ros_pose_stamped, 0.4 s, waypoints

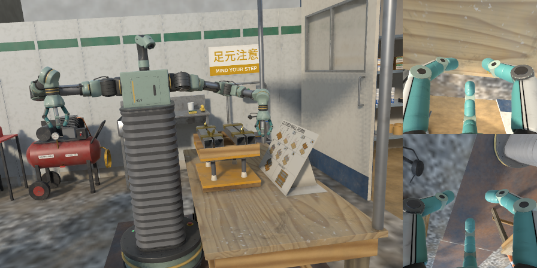R 347 -429 313, 0 0 -100, 17 98 0, 56, tips 0 -36 146, 31 18 146, -31 18 146. L 64 708 105, 0 -1 -100, -81 -59 0, 43, tips 0 30 147, 25 -14 147, -25 -15 147. Base. Camera 1925 112 537, -97 10 -21, 12 99 -7
right_pose: {position: {x: 0.3465, y: -0.4294, z: 0.3127}, orientation: {x: -0.087, y: -0.996, z: 0.001, w: 0.001}}
right_gripper: {position: 0.0558}
right_thumb: {thumb_x: 0.0000, thumb_y: -0.0357, thumb_z: 0.1464}
right_index: {index_x: 0.0311, index_y: 0.0177, index_z: 0.1461}
right_middle: {middle_x: -0.0311, middle_y: 0.0185, middle_z: 0.1461}
left_pose: {position: {x: 0.0637, y: 0.7075, z: 0.1052}, orientation: {x: 0.891, y: -0.455, z: 0.003, w: 0.001}}
left_gripper: {position: 0.0430}
left_thumb: {thumb_x: 0.0000, thumb_y: 0.0300, thumb_z: 0.1467}
left_index: {index_x: 0.0255, index_y: -0.0145, index_z: 0.1468}
left_middle: {middle_x: -0.0253, middle_y: -0.0145, middle_z: 0.1466}
base: {forward: 0.0000, left: 0.0000, turn_left: 0.000}

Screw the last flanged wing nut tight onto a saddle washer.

right_pose: {position: {x: 0.3466, y: -0.4292, z: 0.3130}, orientation: {x: -0.087, y: -0.996, z: 0.001, w: 0.000}}
right_gripper: {position: 0.0560}
right_thumb: {thumb_x: 0.0000, thumb_y: -0.0354, thumb_z: 0.1462}
right_index: {index_x: 0.0312, index_y: 0.0177, index_z: 0.1461}
right_middle: {middle_x: -0.0312, middle_y: 0.0184, middle_z: 0.1462}
left_pose: {position: {x: 0.0023, y: 0.7664, z: 0.0170}, orientation: {x: 0.952, y: -0.306, z: 0.001, w: -0.002}}
left_gripper: {position: 0.0435}
left_thumb: {thumb_x: 0.0000, thumb_y: 0.0303, thumb_z: 0.1471}
left_index: {index_x: 0.0258, index_y: -0.0146, index_z: 0.1469}
left_middle: {middle_x: -0.0257, middle_y: -0.0146, middle_z: 0.1467}
